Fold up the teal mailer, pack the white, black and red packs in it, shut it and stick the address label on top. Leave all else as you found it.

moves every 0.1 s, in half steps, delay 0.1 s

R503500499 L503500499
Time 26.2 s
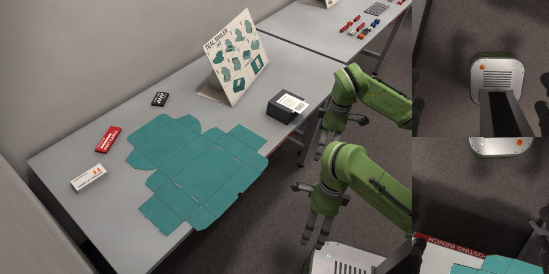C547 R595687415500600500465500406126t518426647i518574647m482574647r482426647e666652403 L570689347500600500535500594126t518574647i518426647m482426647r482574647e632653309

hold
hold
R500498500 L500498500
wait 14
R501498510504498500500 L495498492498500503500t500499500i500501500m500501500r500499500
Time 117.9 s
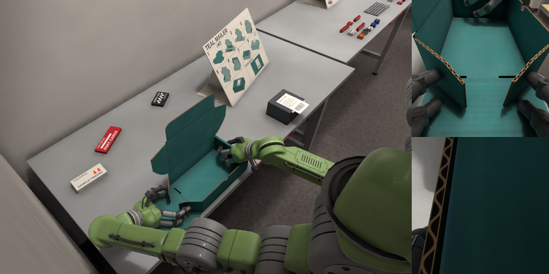C547 R513717432448564556428502430004t518491645i518511642m482511644r482491645e616682366 L468716376562547563571500430090t518555646i518449647m482446646r482554647e495655313

L515500514t500509498i500496499m500499500r500501500
L517498518t500509499i500495499m500498500r500502500
L517496518499500502500t500506499i500496500m500497500r500503500
L520498517498500503500t500504500i500497500m500496500r500504500
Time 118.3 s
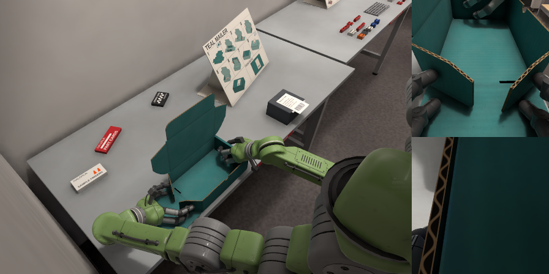C547 R513717432448564556428502430004t518491645i518511642m482511644r482491645e616682366 L470716379562547563571500430106t518566645i518444646m482444646r482556647e498656314

L520498520498500503500t500505500i500490500m500491500r500508500
L522498521496500502500t500506501i500486500m500489500r500510500
L524498525495500504500i500485500r500508500
L527498532495498504500t501499502i500488499m500496500
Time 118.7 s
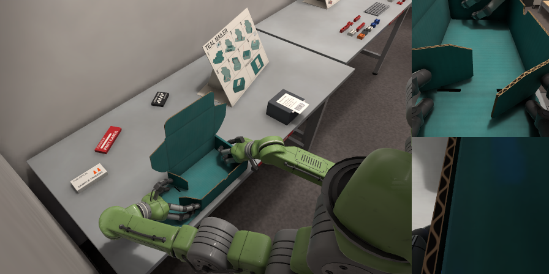C547 R514717432448565556428503431004t518491645i518511642m482510644r482490645e616682366 L474715382561550561571500429126t517577644i518434647m482433647r482566647e502657315

L532500535495498504500t502494503i500491499
L536500540495496504500t503489505i500494498
L532496539496496507500t502488505i500495499r500498501
L533498542497494505500t500486504i500509503m500509502r500483505
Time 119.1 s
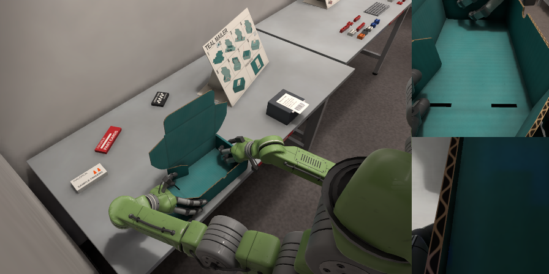C547 R514717433449565557427503432004t518489646i518509642m482507644r482488646e616682367 L480715388559555559570501428126t519576645i518426646m482432646r482571646e507659316

L530500538495496504500t499485504i500516505m500514503r500480505
L529500537493496503500i500518504m500515503
L527500536493496503500t500487504i500510502
L525506535t500492503i500499499m500505501r500492502
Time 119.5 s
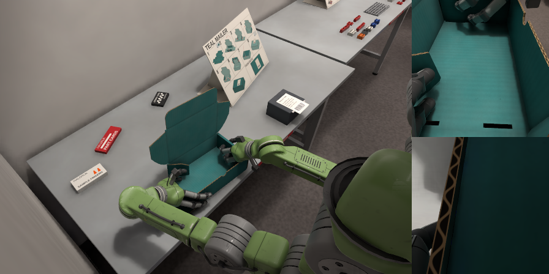C547 R514717433450565557427503432004t518488646i518508642m482505643r482485646e616682367 L483714391559557557569502427109t518569646i518444651m482440648r482566647e510659317

L520508532
hold
hold
Li500497500r500492502
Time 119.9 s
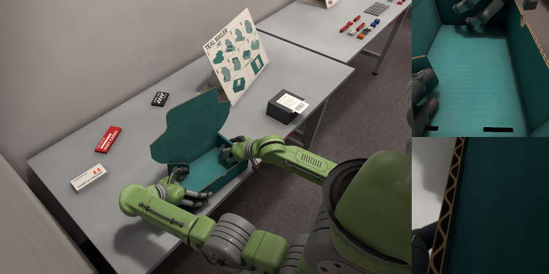C547 R514717433449565556427502431004t518488646i518508642m482505643r482485646e616682366 L484713391560556557568502426113t518570645i518441650m482442649r482566647e510659318

Lt500494502i500495499m500498500r500495501
Lt500495502i500494499m500496500r500497501
Lt500495502i500494498m500495499r500498501
Li500494498m500494499
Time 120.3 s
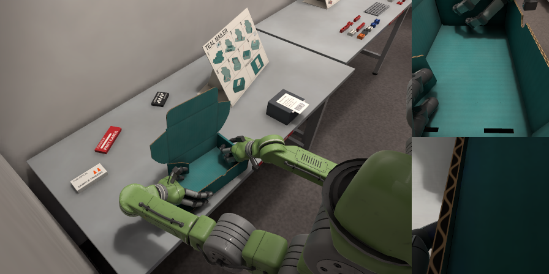C547 R514717433449565556427502431004t518488646i518508642m482505643r482485646e616682366 L484713391561556557567502426119t518572644i518437649m482441649r482568646e510659318

Lt500494503r500498501
Li500496499m500495499
Lt500494503i500496499m500495499
L510510518t500490504i500501501m500499500r500493502
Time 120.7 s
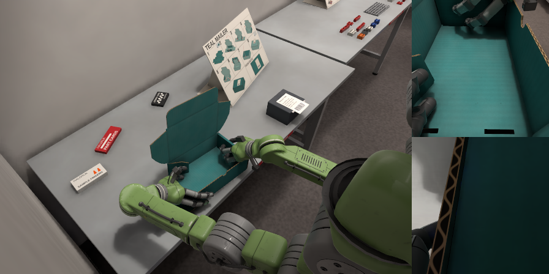C547 R514717433449565556427502431004t518488646i518508642m482505643r482485646e616682366 L484713391561556556567502426125t518575644i518433648m482438648r482569646e509659318

L488510497496486500500t500487505i500506502m500504501r500489503
L464510475499488497500
R497510493 L445506456500490496500m500506501
R497506493 L435498442503494495500i500503500m500506501r500491502
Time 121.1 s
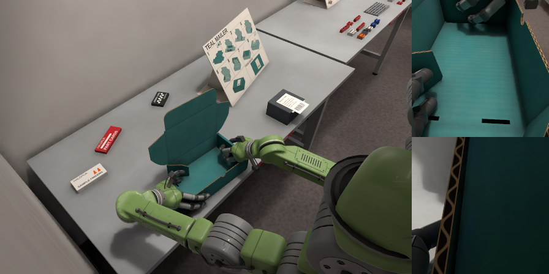C547 R514717433450565557426502432004t519488646i518509642m482506643r482486646e616682367 L479715387560553560570501429109t518565648i518439650m482442649r482565648e506658316

R497502493 L431496437506496494500t500496500i500504500m500507500r500487502
R499500494e520500491 L443498445506498494500t500493500i500506500m500507500r500488501e447484486
R502500497t500516492i500490495m500482490e520500491 L466498467t500490501i500505500e465490492
Rm500480489r500523488 Lt500494500i500502499m500500499r500499499e488496497
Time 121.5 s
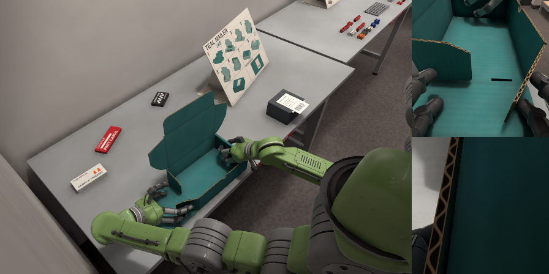C547 R513716432448563557428503431004t518490646i518510642m482509644r482489646e617682366 L467714376561548563571501430097t518558648i518445650m482450649r482551649e497655313

Lt500495500i500502499m500501499r500499499
R504504500 Lt500495500i500502499m500502499r500498499
Lt500494500i500504499m500504499r500496499
Lt500493499i500505499m500505499r500495499
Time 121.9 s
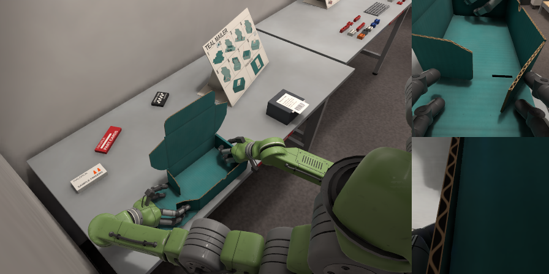C547 R513716432447562558428502431004t518490646i518510642m482509644r482489646e617682366 L467714376561548563571501430090t518554648i518448649m482451648r482549648e497655313

Lt500493499i500505499m500506499r500495499
L503498499t500493499i500505499m500506499r500495499
R508504505t500515492i500488494m500479489r500522489 L498480496494500506500t500493500i500506499m500507499r500494499
R516504512 L492452490486500515500t500492500i500506499m500507499r500494499
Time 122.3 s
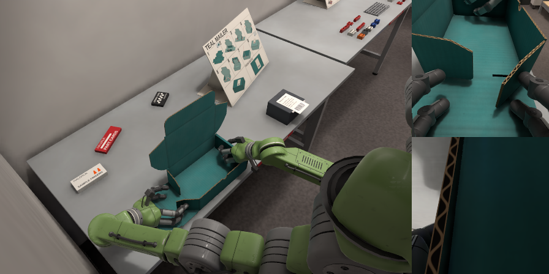C547 R514716433447562557428502431004t518490645i518510642m482509644r482489646e618682366 L467713376560550562571501430076t518547647i518455647m482458647r482543647e497655313

R525504520 L486440484488510526500t500493499i500506499m500507499r500493499
R531506526t500513493 L484448480499524535500t500491499i500509499m500509499r500491499
R530506528 L481466478514540545500t500490499i500511499m500511499r500489499
R519506522 L485482483520540539500t500500501i500501500m500500501r500500501
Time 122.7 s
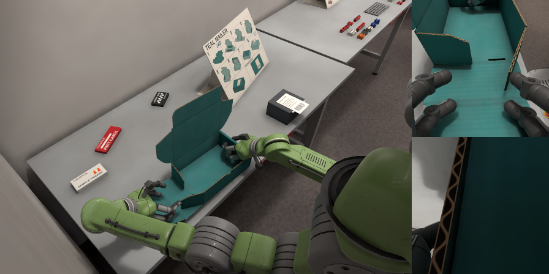C547 R519716438447562557428501431004t518491645i518511642m482508643r482489646e619681365 L462703371554566553554521418052t518534646i518466646m482469645r482531646e500651312

R511506512 L491494492513524520500t500498501i500503500m500502501r500497501
L498500499t500496501i500504501m500504501r500496501
Lt500495500i500505500m500505500r500495500
Lt500495500i500505500m500505500r500495500
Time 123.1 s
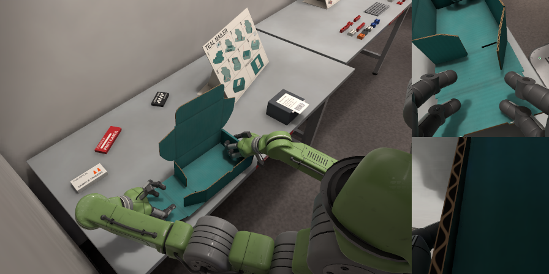C547 R519716438447563557428502431004t518491645i518511642m482508643r482489646e620681364 L461703370554566552548526416046t518532647i518469647m482472646r482529647e499651312

R503500502500500500500 Lt500494500i500505500m500505500r500495500
Li500505500m500505500r500495500
L502498501t500494500i500505500m500505500r500495500
Lt500494500i500505500m500505500r500495500
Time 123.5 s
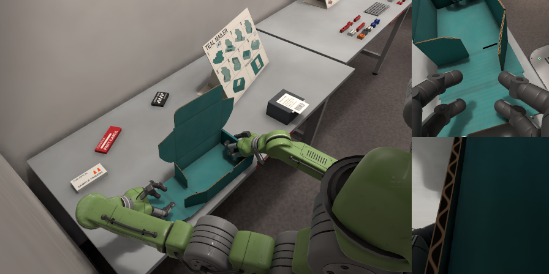C547 R519716439448564557428502431004t518491645i518511642m482509643r482489646e619681365 L461703371554566551548526416034t518524647i518475647m482478646r482523647e499651312

R501498498 Lt500494500i500505500m500505500r500495500
Lt500494500i500505500m500505500r500495500
Lt500494500i500505500m500505500r500495500
Lt500494500i500505500m500505500r500495500
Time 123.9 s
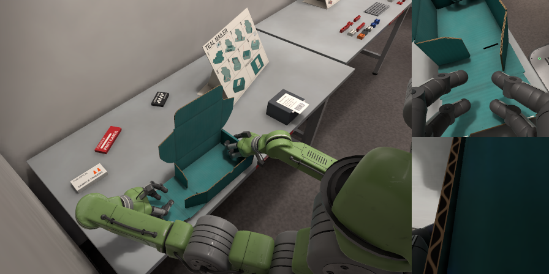C547 R519716438447563557428502431004t518490645i518510642m482509643r482489646e619681365 L461703370554566552548526416020t518517647i518481647m482483646r482517647e499651312

Lt500494500i500505500m500505500r500495500
Lt500494500i500505500m500505500r500495500
Rt500513494i500487493 Lt500494500i500505500m500505500r500495500
Lt500494500i500505500m500505500r500495500
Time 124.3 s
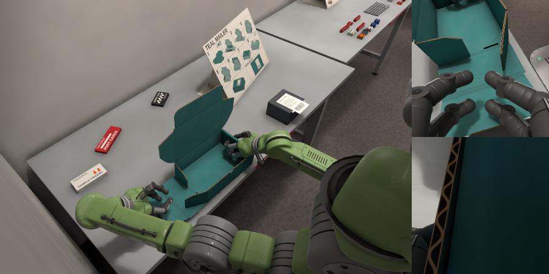C547 R519716438447563557428502431004t518490645i518510642m482509643r482489646e619681365 L461703370554566552548526416008t518510647i518486647m482488647r482512647e499651312

Lt500497500i500503500m500502500r500498500
R503498502502500504500 Lt500509500i500496500m500493500r500507500
R507494504504498505500 Lt500516500i500489500m500487500r500513500
R508492505504498505500 Lt500519500i500484500m500482500r500517500
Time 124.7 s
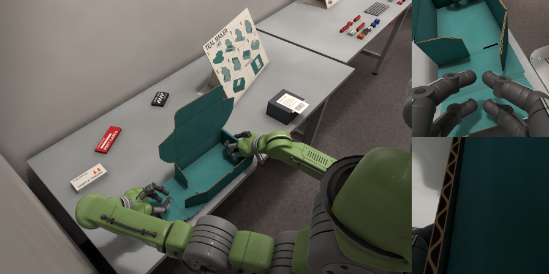C547 R520715439446562557428502430004t518490646i518510642m482509643r482489646e620681364 L461703370554566552548526416021t518519647i518482647m482482647r482518647e499651312

R506494506t500510495i500491496m500482491r500518492 Lt500518500i500482500m500481500r500518500
R504496505t500512494i500488494m500480489r500520490 Lt500518500i500481500m500481500r500519500
Rt500513494i500487494m500478488r500522490 Lt500518500i500481500m500481500r500519500
L506500499498496496500t500518500i500481500m500481500r500519500
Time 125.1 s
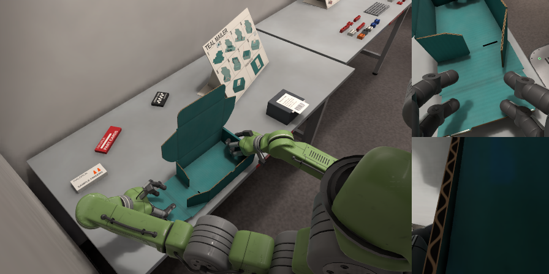C547 R520715440446561558428502430004t518490646i518510642m482508643r482489646e621681364 L461703371554566552548526416067t518542647i518459647m482459647r482540647e499651312

L509504501495490490500t500517500i500482500m500481500r500519500
L511506502492486486500t500512500i500487500
L510506504494484484500t500507499
R503500499 L511506505494484484500
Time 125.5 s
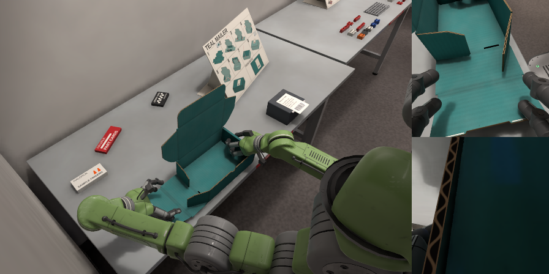C547 R520715440446561558428502430004t518490646i518510642m482509643r482489646e621681364 L463704371556564554557518420096t518556647i518444647m482444647r482556647e500651312

R501502498 L512506503492486486500
R501504498 L512506503492486486500
R501506498 L512508503495486485500
R503508499m500479489 L513512506496486483500
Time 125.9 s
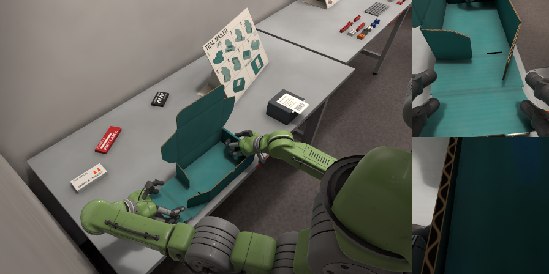C547 R520715440446561558428502430004t518490646i518510642m482509643r482489646e620681364 L465706372557560556567507426097t518557646i518444647m482444647r482556647e501651311

R503512499 L515520510498488485500
R504516498 L518526513502492485500
R504518498 L518530513506496487500
R504520498 L512522510507500493500
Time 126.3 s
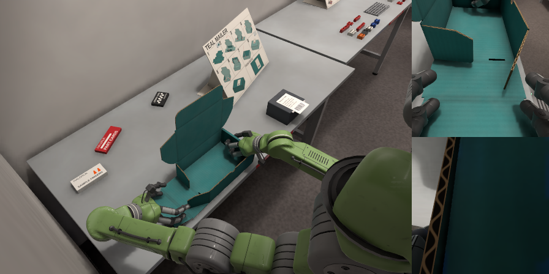C547 R520716440446562557428502430004t518490646i518510642m482509644r482489646e620681364 L468711374560553560571500430097t518557646i518444647m482444647r482556647e500654312

L507510507504500498500
hold
hold
hold
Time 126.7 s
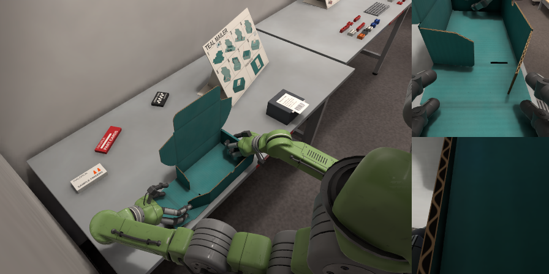C547 R520716440447563556429502430004t518490646i518510642m482509644r482490646e619681365 L469712375560551561571500430097t518557646i518444647m482444647r482556647e499654312

hold
hold
R506516499507500504500 L515508502504496498500t500495501i500502500m500503500r500498500
R506516499508500503500 L528516504505492496500i500504500m500504500r500496500
R506516499510502504500i499488494m499478487r499521489 L532516513505492496500t500496500m500504500
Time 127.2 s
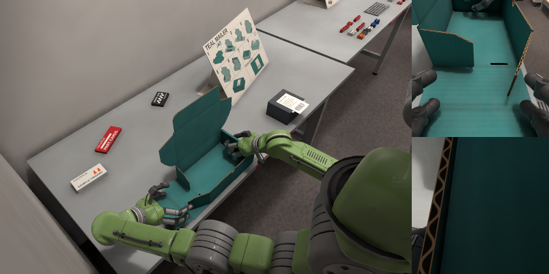C547 R519716439448563557429505430004t518490646i518510642m482509644r482490646e619681365 L472714376559549564574500432091t518553647i518446647m482446647r482554647e502657311

R506516499510502504500 L527508524t500501500i500500499m500501500r500499500
L524506529501500498500t500496500i500507500m500508500r500493500
L521504530t500501500i500501500m500501500r500499500
L520502529t500497500i500506500m500505500r500495500
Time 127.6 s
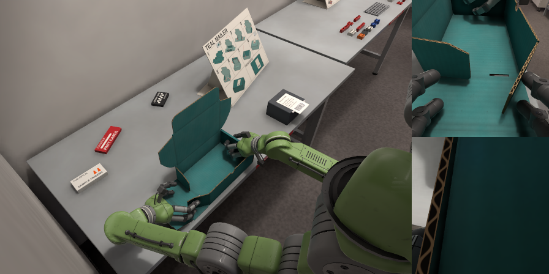C547 R519716439448563558429506430004t518490646i518510642m482509643r482489646e619681365 L476715381559548565574500433086t518551647i518450647m482451647r482550647e506659312

L520500529499500502500t500500499i500498500m500497500r500502500
L520498529498500503500m500498500
L521496530496498502500
L523496531495498504500i500499500
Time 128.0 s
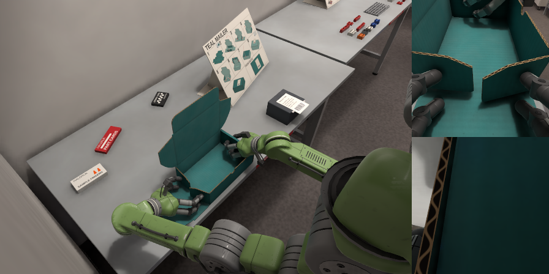C547 R519716439448563558429506430004t518490646i518510642m482509643r482489646e619681365 L480715388558550564574500433087t518552646i518449647m482449647r482551647e508659314

Ri499488494m499477487r499521490 L527496532495498504500t501500501
L531498534495500504500
L534498533494500506500
L531498534496500507500
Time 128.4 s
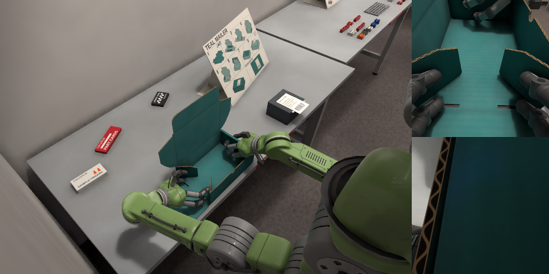C547 R519716439449563558428506430004t518490646i518510642m482509643r482489646e619682365 L486715394556555562574500433086t519551647i518449647m482449647r482551647e513660316

L530498531496500507500
L530498531495500504500t500502500
L528498530495498504500
L519498519i500499500
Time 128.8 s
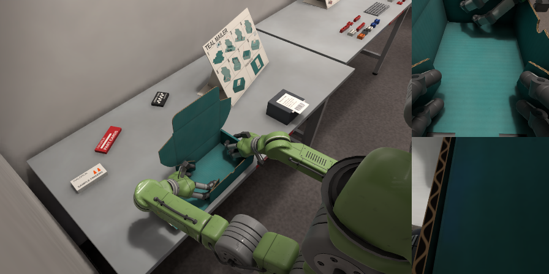C547 R519716439449563559428506431004t518490646i518510642m482509643r482489646e619682365 L491715400555558561574500433086t519551647i518449647m482449647r482551647e517661318

L509498508499500502500
Li500498500
Lt500500499i500498499
hold
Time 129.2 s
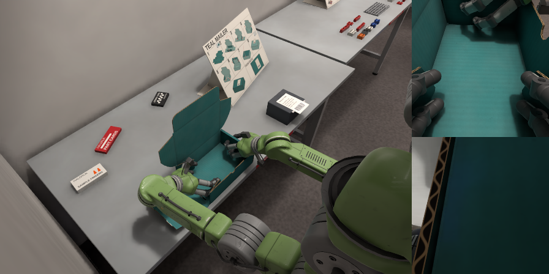C547 R519716439449563559428506431004t518490646i518510642m482509643r482489646e619682365 L492715401554559560574501433087t519552647i518448647m482449647r482551647e518661318

Ri499489494m499477486r499521489 Lt499500500
hold
hold
Ri499489494m499478487r499521489 L486500484501500498500t500503500i500497500m500497500r500502500
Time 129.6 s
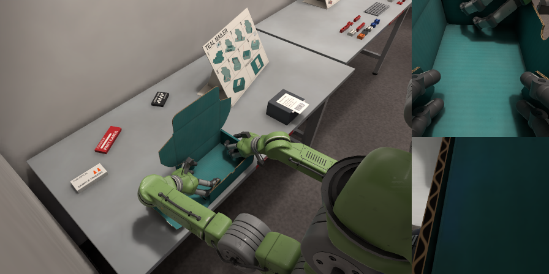C547 R519716439449563559428506431004t518490646i518510641m482509643r482489646e619682365 L492715401554559560574501433087t518551647i518448646m482449647r482551647e518661318

Rt501513494i499489495m499478488r499521490 L473500468505500496500i500496500
Ri499489495m499478487r499521489 L465500459506500494500t500503500m500498500
Ri499489495m499477487r499521490 L466502460506500494500
Ri499489495m499477487r499521490 L465500461506500494500t500502500
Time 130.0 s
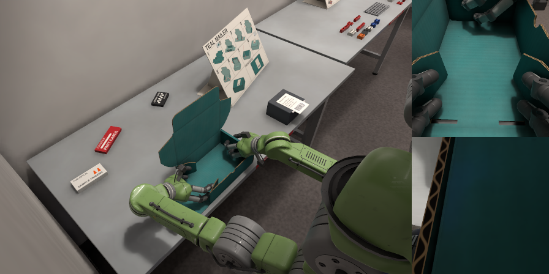C547 R519716439449563559428506431004t519490646i518510641m482509643r482489646e619682365 L485715393556554563574501433092t518554647i518446646m482447647r482553647e513660316

Ri499489495m499478487r499521489 L467500463505500496500
L466498460504500498500
L465496459t501500500i500500501
Ri499489495m499477487r499521489 L463484458497500501500t500499500i500501501
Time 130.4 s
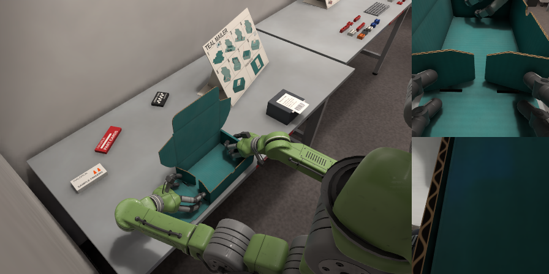C547 R519716439449563559428506430004t519490646i518510641m482509643r482489646e619682365 L478715385557551564574501433094t518555647i518445646m482447647r482553647e508659313

L461474457495500504500i500502500
L459462453489500510500t500499500
L462456455485502512500
L476466471489502510500
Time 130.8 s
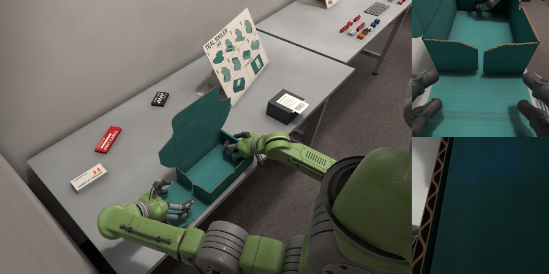C547 R519716439449562559428506430004t519490646i518510641m482509643r482489646e619682365 L468707374554559560574501433091t518554647i518447647m482447647r482553647e505654311

hold
hold
hold
hold
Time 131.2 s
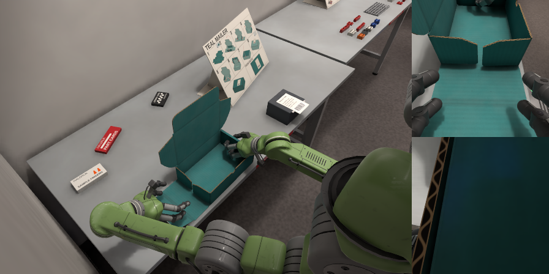C547 R519716439449563559428506430004t519490646i518510641m482509643r482489646e619682365 L468706374553560560574501433091t519554647i518447647m482447647r482553647e505653310

R507514500 L487484483500506512500t500497500i500503500m500502500r500499500e498498496
L475472465502516523500t500495500i500505500m500504500r500496500e494492491
Re511502493 L474476467514532535500i500505500e489496495
L482488477524548544500t500497500i500505500m500504500r500496500
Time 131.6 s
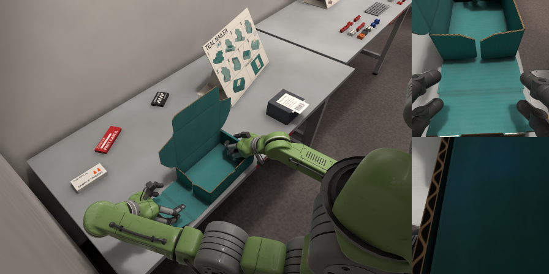C547 R519716439448562559428506431004t519490646i518510641m482509643r482489646e619682365 L463703368551566555561518423082t519549647i518451646m482450647r482550647e504652309

L484494480530556550500t500498500i500505500m500504500r500496500
L485494483533558549500t500498500i500505500m500504500r500496500
L485494483531556548500t500498500i500505500m500504500r500496500
L486496481531556548500t500497500i500505500m500505500r500496500
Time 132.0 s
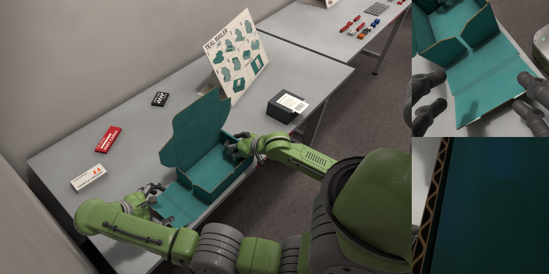C547 R519716439448562559428506430004t519490646i518510641m482509643r482489646e619682365 L459702364549571551520548415075t519547647i518456646m482454647r482546647e503654309

L485504479531556548500t500497500i500505500r500496500
L485516479532558546500t500497500i500505500m500505500r500496500
L484536476533558545500t500496500i500505500m500505500r500496500
L485548474533554542500t500495500i500505500m500505500r500495500
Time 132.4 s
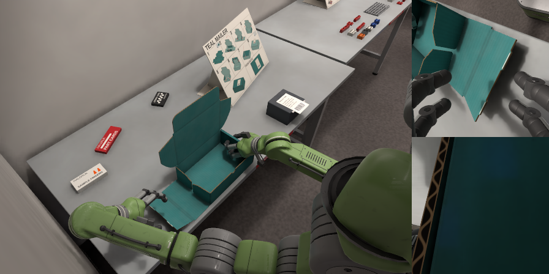C547 R519716439448562559428506431004t519490646i518510641m482509643r482489646e619682365 L456706359545575549467565431066t519543647i518462646m482459647r482542647e502659308

L492536483521534527500t500495500i500505500m500505500r500495500
L500514493507514511500t500495500i500505500m500505500r500495500
Lt500495500i500505500m500505500r500495500
Lt500495500i500505500m500505500r500495500
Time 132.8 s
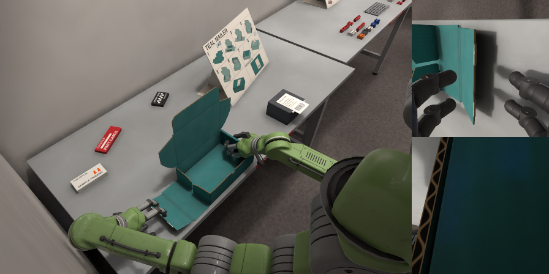C547 R519716439448562559428506430004t519490646i518510641m482509643r482489646e619682365 L454711357544575549449566444054t518537647i518467647m482465647r482536647e502662307

Lt500495500i500505500m500505500r500495500
Lt500495500i500505500m500505500r500494500
Lt500495500i500505500m500506500r500494500
Lt500495500i500505500m500506500r500494500
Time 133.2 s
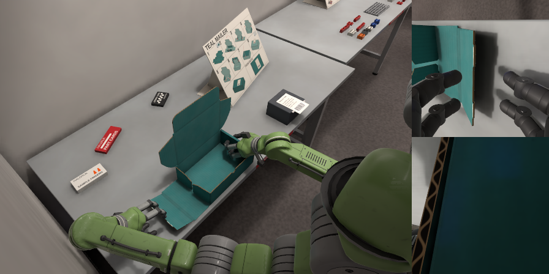C547 R519716439448562559428506431004t519490646i518510641m482509643r482489646e619682365 L455711357544576549449566444042t518531647i518473647m482471647r482530647e502662307

Lt500495500i500505500m500506500r500494500
Lt500495500i500505500m500506500r500494500
Lt500495500i500505500m500506500r500494500
Ri499490496m499477486r499521489 L502498501t500495500i500505500m500506500r500494500
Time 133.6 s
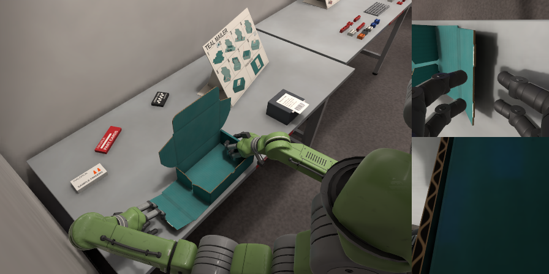C547 R519716439448562559428506431004t519490646i518510641m482509643r482489646e619682365 L455710357544576549449566444028t518524647i518480647m482479647r482522647e502662307

Lt500495500i500505500m500506500r500494500
Lt500495500i500505500m500506500r500494500
Lt500495500i500505500m500506500r500494500
Lt500495500i500505500m500506500r500494500
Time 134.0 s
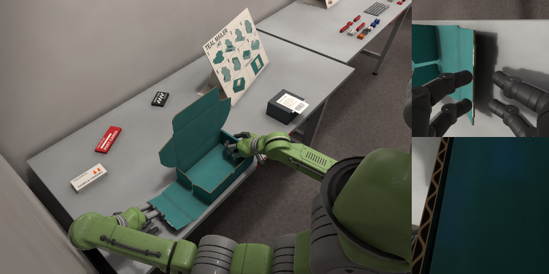C547 R519716439448562559428506431004t519490646i518510642m482509643r482489646e619682365 L454710357544576549449566444017t518518647i518485647m482485647r482516647e502662307

Lt500495500i500505500m500506500r500494500
R507516500 L503510502t500495500i500505500m500506500r500494500
R507518500 L503536502501500498500t500495500i500505500m500506499r500494499
L506552506505500496500t500495500i500505500m500506499r500493499
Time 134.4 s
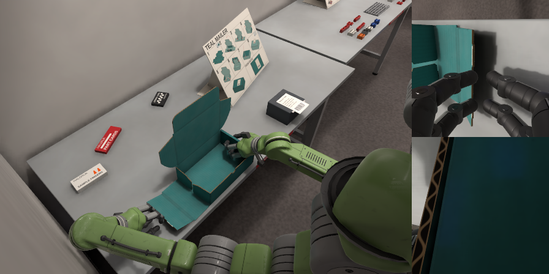C547 R519716439448562559428506431004t519490646i518510642m482509643r482489646e619682365 L455714357544575549450566444005t519512647i518490647m482492647r482509647e501663307

L515544514510500492500t500495500i500505500
L519524519510500492500t500495500i500504500m500503500
R507518500 L513508513t500498499i500503499m500503499
Lt500493497i500511495m500512495r500488495
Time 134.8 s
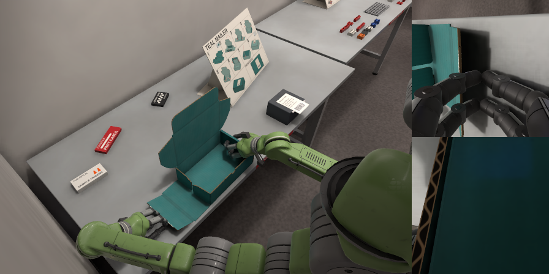C547 R519717439449563559428507431004t519490646i518510642m482509643r482489646e619681365 L457720360548570553453572448000t519508647i518494647m482494647r482507647e501665307

Lt500496498i500507497m500507497r500492497
Li500506498
L507498504500500500500t500498499i500504498m500505498r500494497
L512490510502500497500t500506500i500494500m500494500r500504499
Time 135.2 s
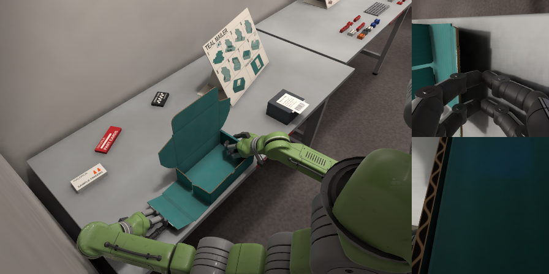C547 R519717439449563559428507431004t519490646i518510642m482509643r482489646e619682365 L457719360548570554453572448000t519508647i518495646m482495647r482507647e501665307

Ri499490496m499476485r499521489 L518480516504500498500t500517500i500481500m500481500r500518499
L524470522t500521500i500475500m500475500r500523499
Ri499490496m499477486r499521489 L527462529t500516500i500477500m500476500r500519500
L531458534496500502500i500483499m500482499
